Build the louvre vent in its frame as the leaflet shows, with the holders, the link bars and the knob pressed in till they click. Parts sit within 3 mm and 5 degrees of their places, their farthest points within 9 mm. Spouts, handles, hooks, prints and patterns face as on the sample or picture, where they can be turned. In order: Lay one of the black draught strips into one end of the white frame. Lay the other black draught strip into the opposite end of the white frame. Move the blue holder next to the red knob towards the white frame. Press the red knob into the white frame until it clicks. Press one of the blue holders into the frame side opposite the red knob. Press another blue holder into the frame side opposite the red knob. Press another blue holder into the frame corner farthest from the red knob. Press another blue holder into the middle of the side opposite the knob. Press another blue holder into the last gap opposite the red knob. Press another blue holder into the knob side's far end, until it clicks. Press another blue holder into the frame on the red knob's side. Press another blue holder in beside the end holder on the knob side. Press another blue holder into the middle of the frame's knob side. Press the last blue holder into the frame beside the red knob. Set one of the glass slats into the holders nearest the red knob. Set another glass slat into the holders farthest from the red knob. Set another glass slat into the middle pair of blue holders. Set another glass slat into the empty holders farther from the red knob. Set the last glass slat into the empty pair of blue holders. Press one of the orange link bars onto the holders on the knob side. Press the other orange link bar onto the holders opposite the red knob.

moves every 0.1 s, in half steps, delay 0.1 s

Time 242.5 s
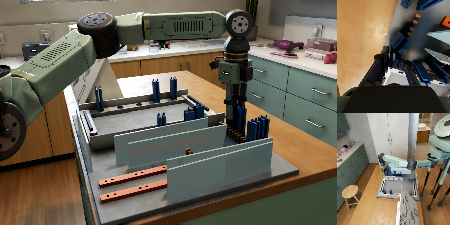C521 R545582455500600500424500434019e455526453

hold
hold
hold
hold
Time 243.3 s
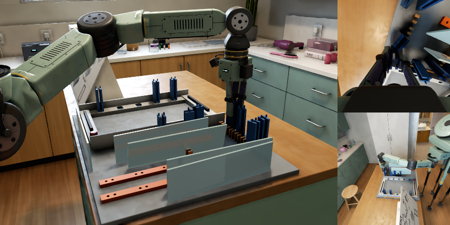C521 R545578455500600500424500435018e455524452

R489440508500502500500
R469434522500506500500
R446436538500508500500
R426450555500510500500
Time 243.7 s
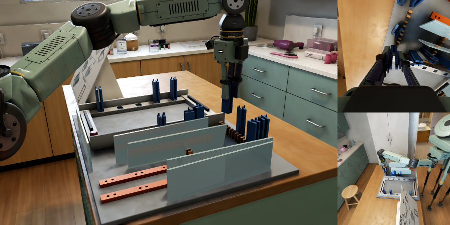C521 R539565460500600500422500437018e450518453

R409468566498512501500
R405486569498512501500
R400494573500514500500
R403498568500514500500
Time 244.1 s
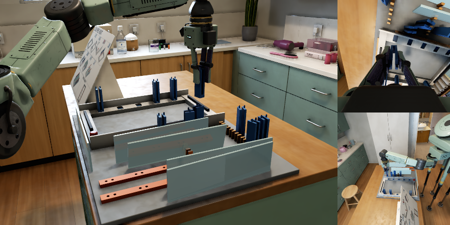C521 R521560473501600500417501444018e435516457

R401500572500512503500
R401502572500512503500
R403502571500514500500
R402502569500514500500
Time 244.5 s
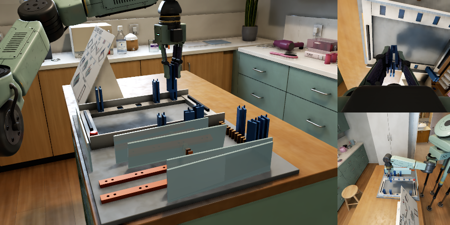C521 R496560490501600500411501454018e412517461

R402506569501512502500e434518507
R411512565501512502500
R427520553500510500500
R444530539501508502500
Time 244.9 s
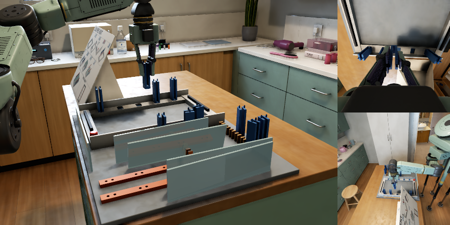C521 R477563504501600500408500462018e399521462

R464538525
R485536513500502500500
R497528502
R500514500
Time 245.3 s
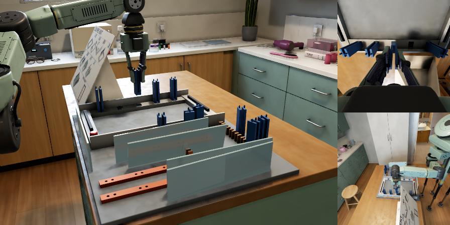C521 R472570507500600500407500464018e395525463

R500504500
hold
hold
R502510499
R503522498502502499500
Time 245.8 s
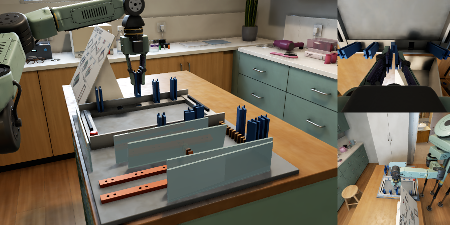C521 R472572507500600500407500464018e395525463

R502528499
R500526500
R500522500
R500518500
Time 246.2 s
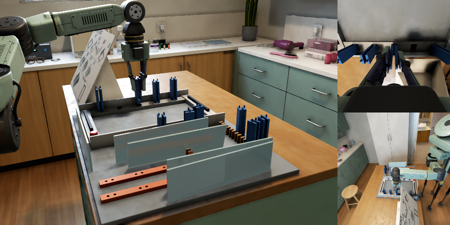C521 R473577507501600500406501465018e394528463

R498514501
R498514501
R500516500
R500518500
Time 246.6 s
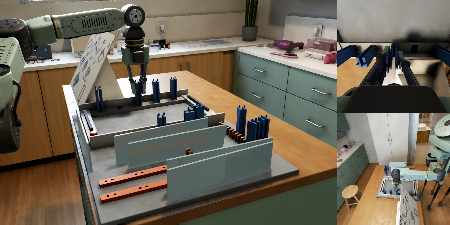C521 R472579507501600501406501465018e393529464

R500524500500500500500
R500528500
R501532502
R501536502
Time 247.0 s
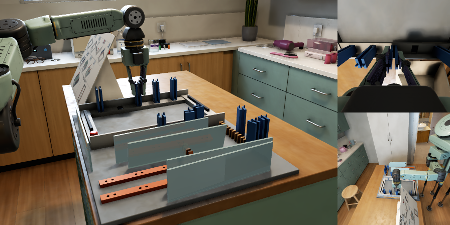C521 R472581507501600502406502465018e393529464

hold
R500528500
R500520500
R500512500
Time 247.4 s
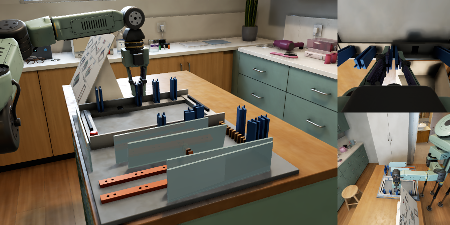C521 R472581507501600501406502465018e393529464

R500508500
R500504500
R500502500
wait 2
R500502500500500500510
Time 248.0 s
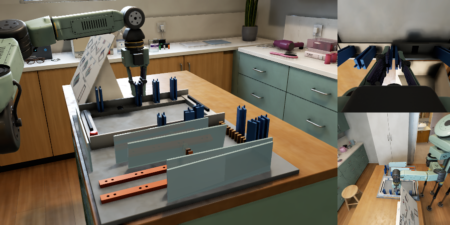C521 R472581507501600501406501465018e392529464

hold
hold
hold
R500490500
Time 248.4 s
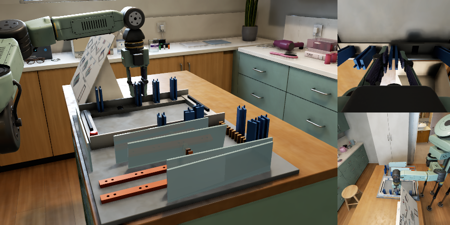C521 R472581507501600501406501465028e392529464

R500470500
R502446499
R502426499
R510418490500508500504
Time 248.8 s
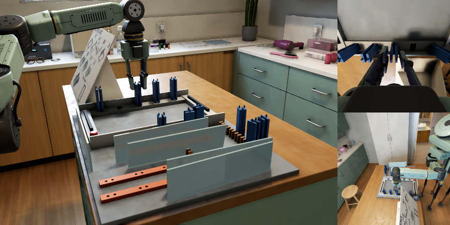C521 R472570507501600501406502465028e394524462

R525424473498520501500
R545438449498536501500
R561458430501550502500
R573476419501560502497
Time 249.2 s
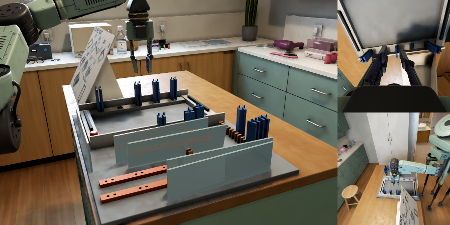C521 R481557497501600501401501490032e401518461

R578490413500564500500
R579498410498564501500
R577500412498562501500
R580502412499564498500
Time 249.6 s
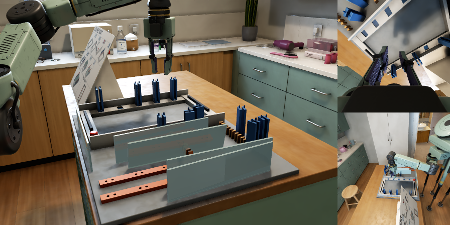C521 R496555480500600500405500531029e409518461

R578504413499564498500
R573508417500560500500
R570516422500556500500
R557528435500546500500
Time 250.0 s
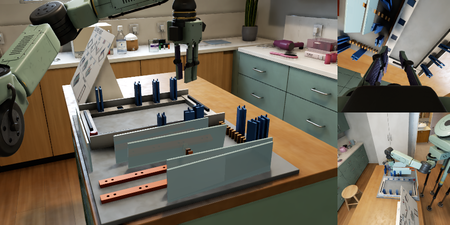C521 R515557459500600500434500575029e428520461

R539542455499532498500e539530504
R522544475499518498500
R509538491
R500524497
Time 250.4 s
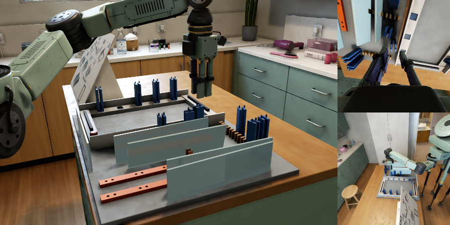C521 R521565452500600500447500585029e433524462

R500512500500500500500
hold
hold
R498498501
hold
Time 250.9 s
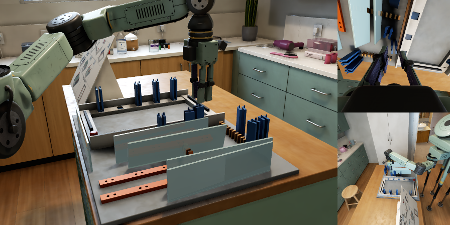C521 R521567452500600500447500585029e433526462

hold
hold
hold
R499518498500498500500
R499538498
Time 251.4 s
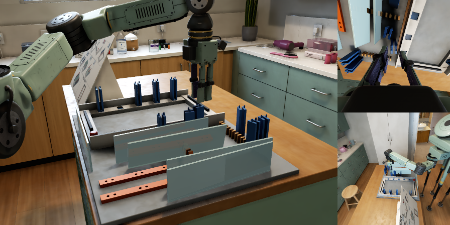C521 R521568452500600500447500585029e433526462

R497554500
R499558498
R500548500
R500532500499500498471
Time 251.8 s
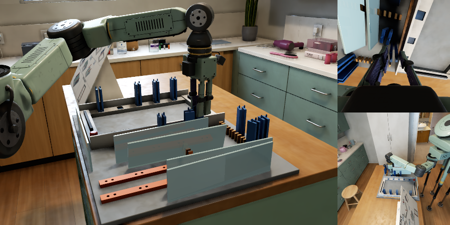C521 R520579452500600500446500584029e432530464

R499516498
hold
hold
hold
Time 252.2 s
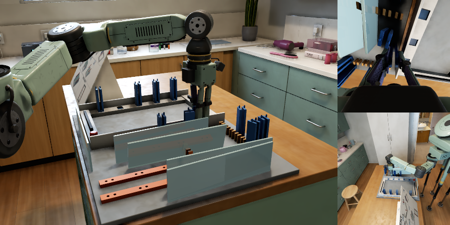C521 R520582452500600500447501584019e431532465

hold
hold
hold
R501496502
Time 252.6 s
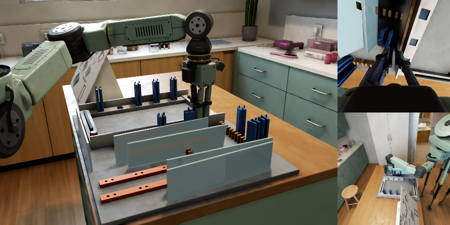C521 R520582452500600500446501584018e431532465

R501478502
R498456501
R492428503500504500500
R485412510501512502500
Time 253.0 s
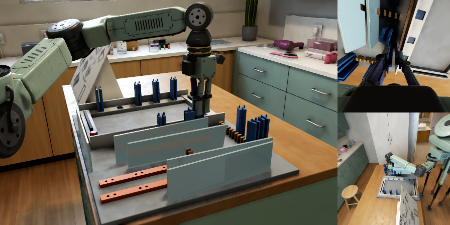C521 R520575452500600499447501585018e432530464

R467418526501528502500
R447436542500542500500
R430460554498554501500
R420478561498562501500
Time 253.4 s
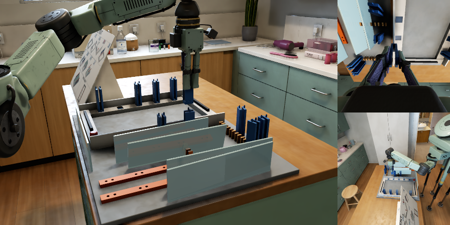C521 R509558461500600500475500597018e423524464

R417492563500566500500e424502507
R417498563501566502500e422504504
R419500562501564502500e427500497
R419502562500566500500e429496493
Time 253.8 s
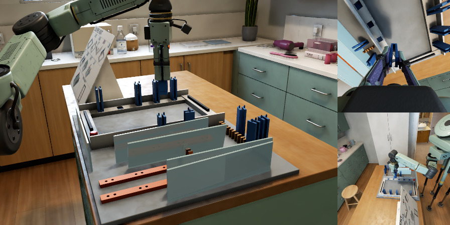C521 R491557475500600500524500597018e406525464

R419500562500566500500e429494489
R416500564501566502500e432496487
R416502564501566502500e441506490
R419506562500566500500e444500486
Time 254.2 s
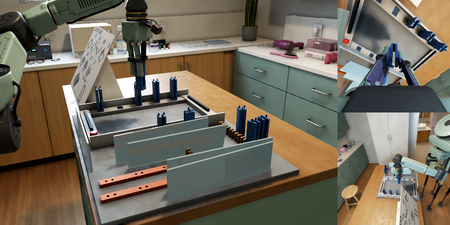C521 R473557488500600500567500575018e392526462

R424514558500564500500e449504487
R434524552502554499500e458518493
R448542541501542502500e461514490
R465554527501530502500e470508492
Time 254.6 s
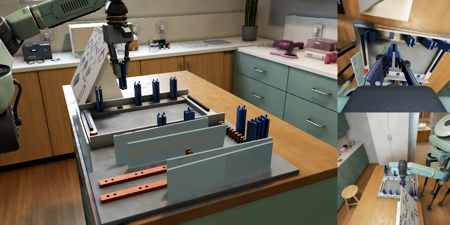C521 R458563500500600499591500542018e382528460

R485544510
R495534503500504500500
R500518500
R502506499
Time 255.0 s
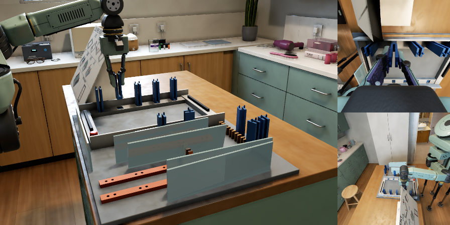C521 R456570501500600500593500536018e379530460

hold
R500500500
hold
hold
R502500499
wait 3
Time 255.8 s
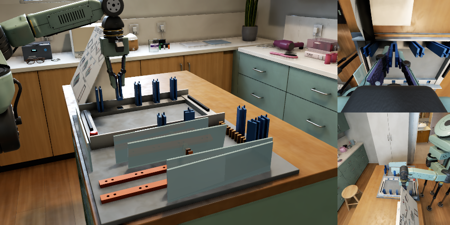C521 R456571501500600500593500536018e379530460

R498510501
R500520503501502502500
R500526503
R501526502
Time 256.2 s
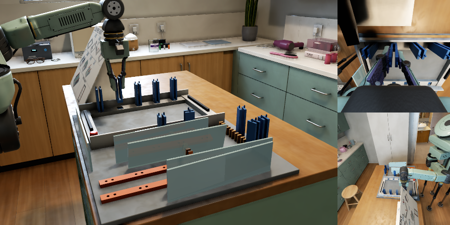C521 R456574501499600500594501535018e379532460

R500522500
R500520500
R500516500
R500514500
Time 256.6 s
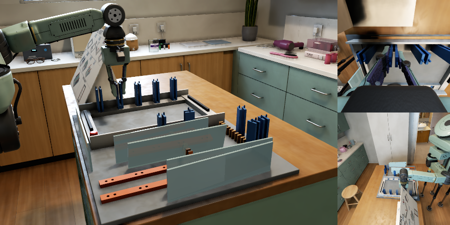C521 R456579501499600500594501535018e378534460

R500516500
R500518500
R501522502
R501526502
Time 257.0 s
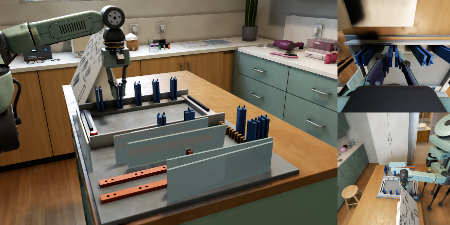C521 R456580501499600500594501535018e378535461

R501526502
R500530500
hold
hold
R500522500
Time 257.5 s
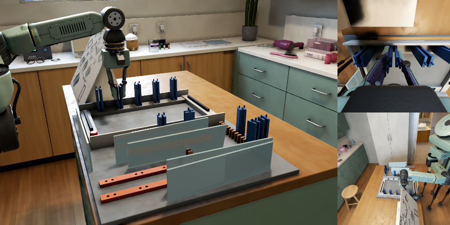C521 R456580501499600501594500535018e378535461

R500514500
R500508500
R500504500
hold
hold
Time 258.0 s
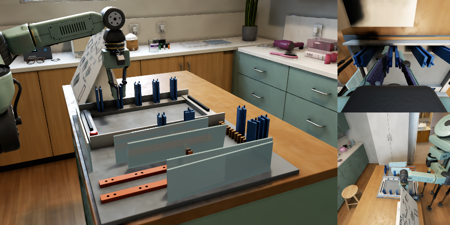C521 R456580501499600500594501535018e378535461

R500500500500500500500
hold
hold
hold
R500500500500500500510
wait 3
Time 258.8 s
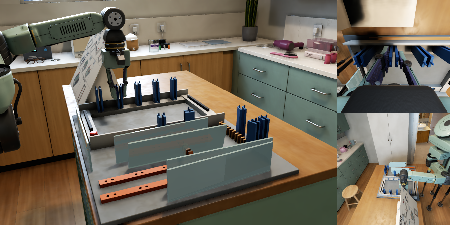C521 R456580501499600500594501535028e378535461

R500494500
R500476500498500501500
R502452499
R503432498
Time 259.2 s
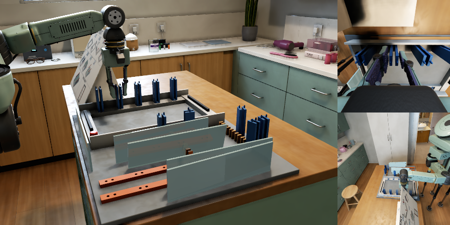C521 R456577502499600500594501535028e379532460

R510422493500500500504
R529424482500502500500
R555438466500504500500
R585456450500508500500
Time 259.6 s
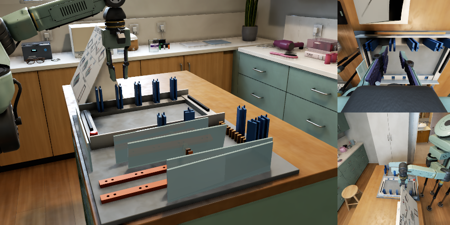C521 R461560499499600500594501534032e386524460

R604474439500510500497
R608488434500510500500
R608496434500510500500
R612500433500510500500
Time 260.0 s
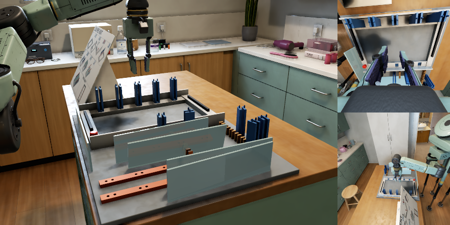C521 R483555485499600500596501527029e403520462

R612500433499510498500
R609500433500512497500
R610500435500512497500
R610500435499510498500
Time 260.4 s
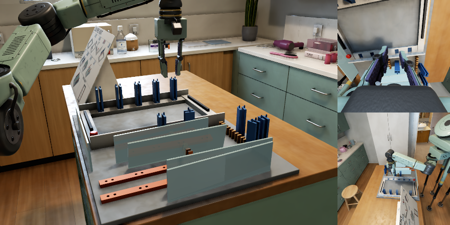C521 R504555472499600500598501520029e419519462

R614502432499510498500
R609504436500510497500
R606508435500510497500
R601516439502510499500
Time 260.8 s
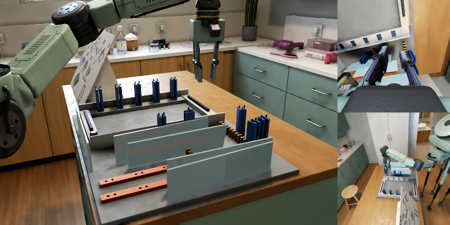C521 R532556456499600499599501512029e448520454

R588526448502508499500
R564540462500506497500
R536544482
R514540495
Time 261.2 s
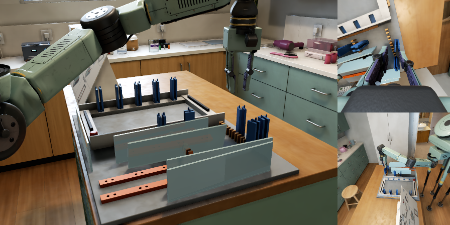C521 R548562446499600500600501506029e462524448

R503530500
hold
hold
R500500500
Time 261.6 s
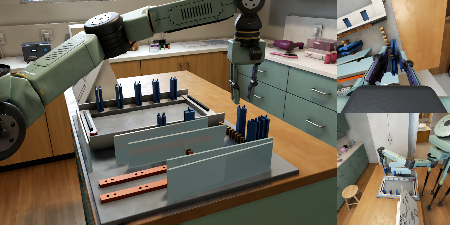C521 R549567446500600500600500507029e461526449

hold
hold
R498520501
R498540501
R498556501
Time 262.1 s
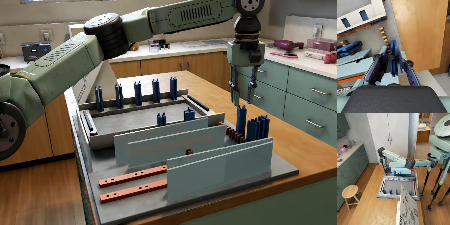C521 R549570446500600500600500506029e461526450

R501556502
R500546500
R500532500
R500516500
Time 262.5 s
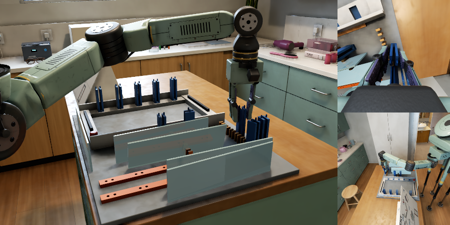C521 R549581446500600500600500506029e460532453

R500504500
hold
R500500500500500500471
R500500500
hold
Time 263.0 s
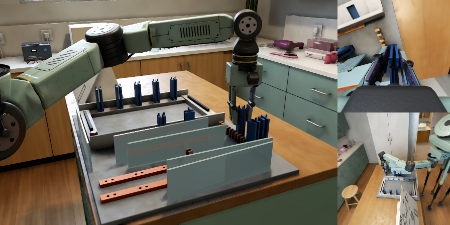C521 R549582446500600500600500506025e460532453

hold
hold
hold
hold
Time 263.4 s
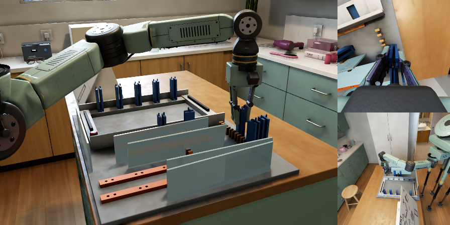C521 R549582446500600500600500506018e460532453

hold
R500490500
R500474500
R497450502500498500500
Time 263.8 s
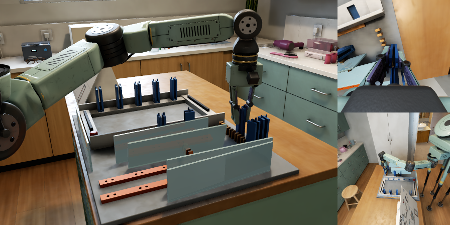C521 R549580446500600500600500506018e460531453

R490428507
R480422517500494500500
R465432530501488502500
R448452544498482501500
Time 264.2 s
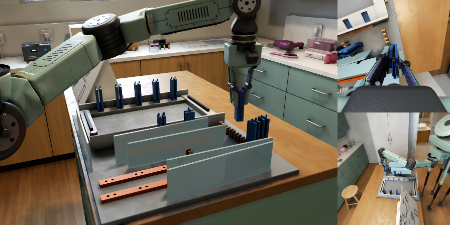C521 R546566448500600500599500510018e457524452

R429472559500476500500
R424494563500474500500e426486530
R428510561498476501500e428492526
R445526546498482501500e443504523
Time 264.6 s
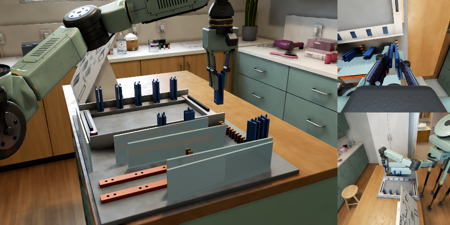C521 R531561461501600500596500528018e441521458

R465538530501486502500e462514519
R482540515
R493534505500498500500
R498522501
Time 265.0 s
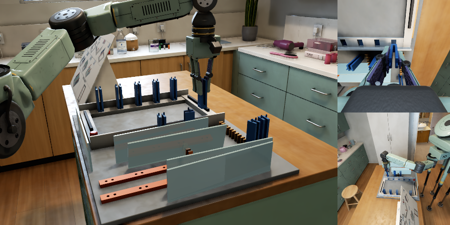C521 R524569467500600500593500536018e435524461

hold
hold
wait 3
R501500502
hold
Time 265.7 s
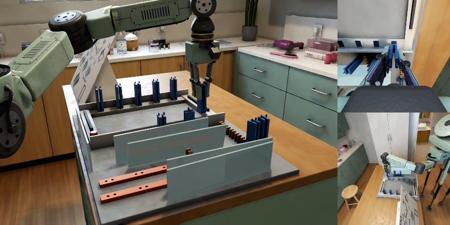C521 R524570467500600500593500536018e435525461

hold
hold
R500510500
R500520500500500503500
